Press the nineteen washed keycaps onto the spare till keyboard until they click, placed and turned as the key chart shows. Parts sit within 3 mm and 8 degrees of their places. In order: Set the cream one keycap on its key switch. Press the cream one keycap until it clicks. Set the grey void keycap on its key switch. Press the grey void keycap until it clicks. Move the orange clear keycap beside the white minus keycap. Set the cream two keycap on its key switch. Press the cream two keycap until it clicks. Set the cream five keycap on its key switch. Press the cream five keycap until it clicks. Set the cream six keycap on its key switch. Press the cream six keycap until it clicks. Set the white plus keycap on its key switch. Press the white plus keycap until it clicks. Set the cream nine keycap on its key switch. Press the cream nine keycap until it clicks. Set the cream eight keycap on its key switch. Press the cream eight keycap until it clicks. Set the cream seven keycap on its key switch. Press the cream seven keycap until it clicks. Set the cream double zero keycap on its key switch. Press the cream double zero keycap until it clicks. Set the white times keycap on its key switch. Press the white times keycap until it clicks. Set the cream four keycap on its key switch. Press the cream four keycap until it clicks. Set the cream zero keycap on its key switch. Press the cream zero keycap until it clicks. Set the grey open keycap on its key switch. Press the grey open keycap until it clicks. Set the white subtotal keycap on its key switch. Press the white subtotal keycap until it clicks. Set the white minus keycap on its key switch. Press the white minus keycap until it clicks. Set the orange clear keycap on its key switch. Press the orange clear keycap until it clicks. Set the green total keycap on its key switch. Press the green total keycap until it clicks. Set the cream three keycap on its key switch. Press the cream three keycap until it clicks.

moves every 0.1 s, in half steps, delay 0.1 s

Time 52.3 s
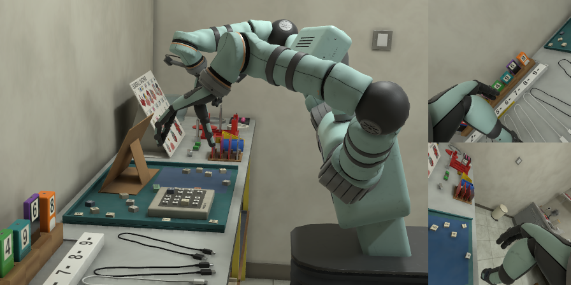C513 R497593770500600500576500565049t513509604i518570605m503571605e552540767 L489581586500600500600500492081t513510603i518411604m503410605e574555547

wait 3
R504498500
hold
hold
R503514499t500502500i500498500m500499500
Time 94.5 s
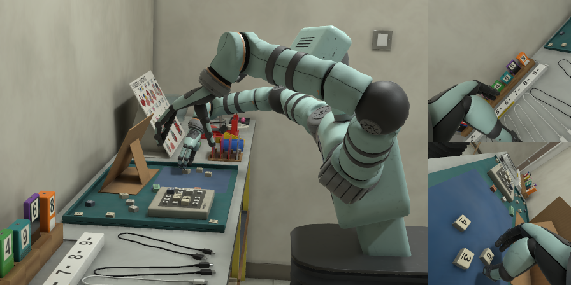C513 R482651814481598508462500407036t513515605i517563605m503563606e557591796 L489581587500600500600500492081t513510603i518411604m503410605e574555547

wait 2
R502496497
R500496496
hold
R502496497
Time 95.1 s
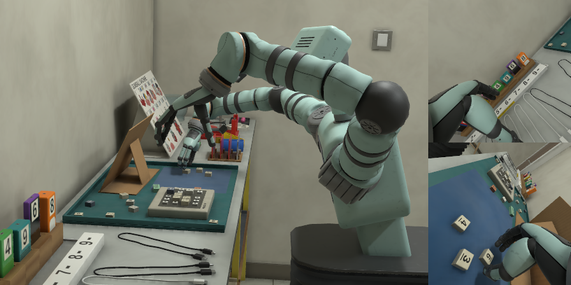C513 R482651813481598508462500407036t513515605i517563605m503563606e557591796 L489581587500600500600500492081t513510603i518411604m503410605e574555547

hold
hold
R504506500t500503500i500498500m500497500
R506516499t500508500i500492500m500491500
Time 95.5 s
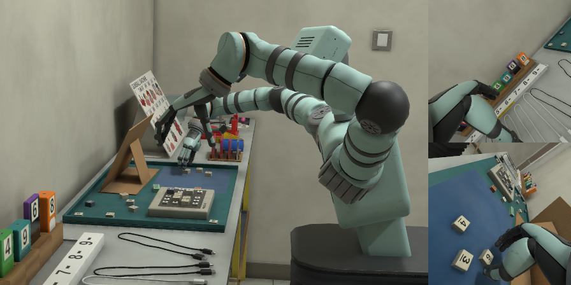C513 R482651813481598508462500407036t513515605i517563605m503563606e557591796 L489581587500600500600500492081t513510603i518411604m503410605e574555547

R504516498t500505500i500495500m500496500
R504510498t500506499m500498499
R503504499t500501500i500499500m500497500
Rt500504500i500496500m500495500
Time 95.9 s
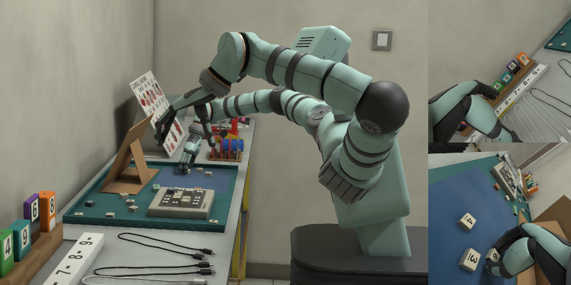C513 R483655813481598508462500407024t513521604i517558605m503558605e557592796 L489581587500600500600500492081t513510603i518411604m503410605e574555547

hold
Rt500504500i500495500m500497500
Rt500501500i500499500
Rt500505499i500497499m500498499
R502494497t500510497i500495498m500497498
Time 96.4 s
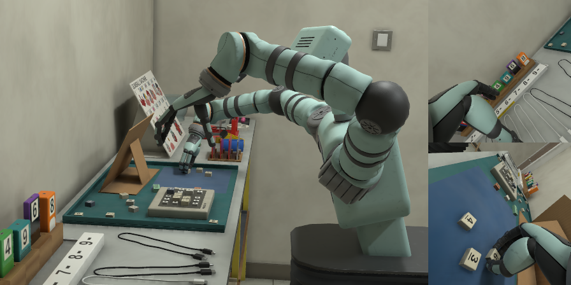C513 R483655813481598508462500407019t513523605i517554606m503554606e557593796 L489581586500600500600500492081t513510603i518411604m503410605e574555547

R502480497t500511497i500494498
R503462499t500511497i500494498m500495498
R505442496500496500500i500493498
R507432488500488500500t501510497
